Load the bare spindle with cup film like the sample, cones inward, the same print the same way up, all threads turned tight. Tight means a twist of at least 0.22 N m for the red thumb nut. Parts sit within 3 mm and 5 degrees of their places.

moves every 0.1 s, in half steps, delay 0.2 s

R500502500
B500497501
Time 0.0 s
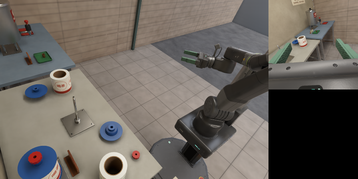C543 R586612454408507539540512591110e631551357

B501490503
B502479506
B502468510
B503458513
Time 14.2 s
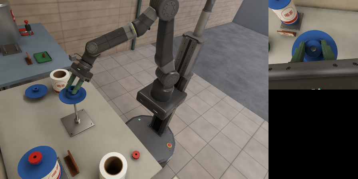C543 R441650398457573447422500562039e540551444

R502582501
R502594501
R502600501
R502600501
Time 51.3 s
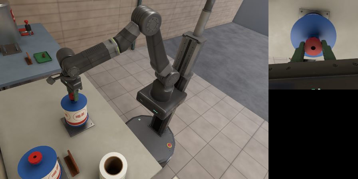C543 R443662400500600500430500571040e522563427

hold
hold
R502500501500492500500
R502500501500454500500
R502502501500414500500
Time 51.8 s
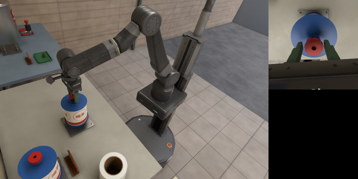C543 R444662400500600500432500573052e522563427

R502502501500396500500
R502500501500392500500
R502500501500390500500
R504500501500390500500
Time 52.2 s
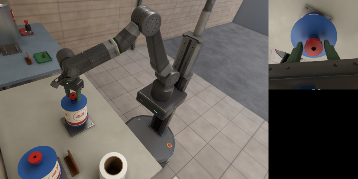C543 R443662400500600500404500530052e522563427

R504500501500390500500
R502500501498390499500
R502502501498392499500
R502502501499392502500
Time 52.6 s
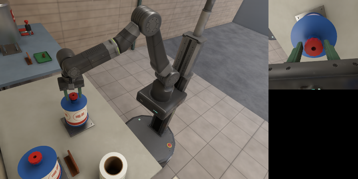C543 R444662400500600500413500450052e522563427

R502500501499390502500
R502500501500390500500
R502502501500392500500
R502502501500392500500
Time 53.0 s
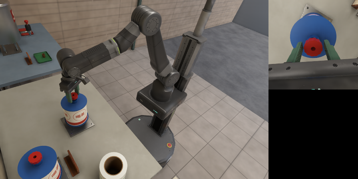C543 R443662400500600500488500401052e522563427

R504500501500390500500
R502500501500390500500
R502500501500390500500
R502500501499390502500
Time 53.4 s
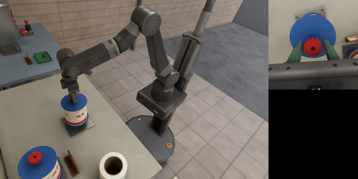C543 R444662400500600500564500423052e522563427

R504500501499392502500
R504500501500392500500
R503502499500390500500
R503502499500390500500
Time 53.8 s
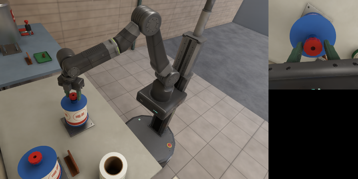C543 R443662401500600500599500484052e522563427

R502500501500390500500
R502500501499392502500
R502500501499392502500
R502500501500390500500
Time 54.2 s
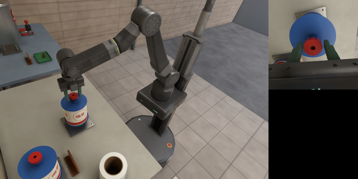C543 R444662400501600500579500562052e522563427

R502500501500390500500
R502502501500398500476
R504500501500434500500
R504500501500474500500
